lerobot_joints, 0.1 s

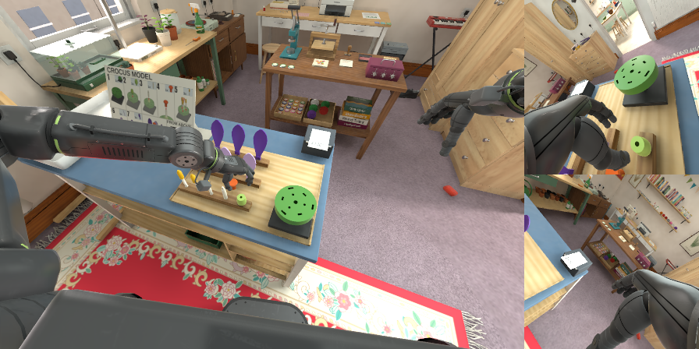R joints -9 122 17 120 -86 50 -134, 476 -309 332, 0 0 -100, 100 0 0, 81, tips 13 -10 103, 18 89 104, 3 90 105, -11 90 102, -24 88 86. L joints 106 53 -125 123 75 -30 16, 439 116 131, 0 1 -100, -51 86 0, 44, tips 13 -11 105, 20 -68 106, 5 -68 105, -8 -34 55, -18 -33 50. Torso joints 735. Base. Head 7 52. Camera 128 9 588, 61 7 -79, 12 -99 0
{"right_j1.pos": -9.2, "right_j2.pos": 122.3, "right_j3.pos": 16.9, "right_j4.pos": 120.1, "right_j5.pos": -85.6, "right_j6.pos": 50.4, "right_j7.pos": -133.8, "right_grip.pos": 100, "right_thumb_x.pos": 12.5, "right_thumb_y.pos": -10.4, "right_thumb_z.pos": 103.3, "right_index_x.pos": 17.8, "right_index_y.pos": 89.0, "right_index_z.pos": 104.3, "right_middle_x.pos": 3.3, "right_middle_y.pos": 89.6, "right_middle_z.pos": 105.3, "right_ring_x.pos": -10.6, "right_ring_y.pos": 89.9, "right_ring_z.pos": 102.2, "right_little_x.pos": -23.7, "right_little_y.pos": 87.8, "right_little_z.pos": 85.8, "left_j1.pos": 106.3, "left_j2.pos": 52.8, "left_j3.pos": -124.9, "left_j4.pos": 123.0, "left_j5.pos": 75.5, "left_j6.pos": -30.5, "left_j7.pos": 16.5, "left_grip.pos": 55, "left_thumb_x.pos": 12.6, "left_thumb_y.pos": -11.0, "left_thumb_z.pos": 104.5, "left_index_x.pos": 19.8, "left_index_y.pos": -67.9, "left_index_z.pos": 105.8, "left_middle_x.pos": 5.2, "left_middle_y.pos": -67.9, "left_middle_z.pos": 105.3, "left_ring_x.pos": -8.5, "left_ring_y.pos": -33.7, "left_ring_z.pos": 55.4, "left_little_x.pos": -18.2, "left_little_y.pos": -33.0, "left_little_z.pos": 50.4, "t1.pos": 734.9, "forward.pos": 0.0, "left.pos": 0.0, "turn_left.pos": 0.0, "pan.pos": 6.9, "tilt.pos": 51.7}

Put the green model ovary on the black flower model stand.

{"right_j1.pos": -9.0, "right_j2.pos": 122.3, "right_j3.pos": 17.0, "right_j4.pos": 120.0, "right_j5.pos": -85.3, "right_j6.pos": 50.7, "right_j7.pos": -134.0, "right_grip.pos": 100, "right_thumb_x.pos": 12.5, "right_thumb_y.pos": -10.3, "right_thumb_z.pos": 103.3, "right_index_x.pos": 17.8, "right_index_y.pos": 89.0, "right_index_z.pos": 104.3, "right_middle_x.pos": 3.3, "right_middle_y.pos": 89.6, "right_middle_z.pos": 105.3, "right_ring_x.pos": -10.6, "right_ring_y.pos": 89.9, "right_ring_z.pos": 102.2, "right_little_x.pos": -23.7, "right_little_y.pos": 87.8, "right_little_z.pos": 85.8, "left_j1.pos": 101.3, "left_j2.pos": 52.0, "left_j3.pos": -125.2, "left_j4.pos": 119.4, "left_j5.pos": 79.8, "left_j6.pos": -27.0, "left_j7.pos": 4.2, "left_grip.pos": 55, "left_thumb_x.pos": 12.7, "left_thumb_y.pos": -10.7, "left_thumb_z.pos": 104.5, "left_index_x.pos": 19.8, "left_index_y.pos": -67.9, "left_index_z.pos": 105.8, "left_middle_x.pos": 5.2, "left_middle_y.pos": -67.8, "left_middle_z.pos": 105.3, "left_ring_x.pos": -8.5, "left_ring_y.pos": -33.8, "left_ring_z.pos": 55.1, "left_little_x.pos": -17.9, "left_little_y.pos": -32.8, "left_little_z.pos": 50.3, "t1.pos": 733.2, "forward.pos": 0.0, "left.pos": -0.2, "turn_left.pos": 0.0, "pan.pos": 6.9, "tilt.pos": 51.7}
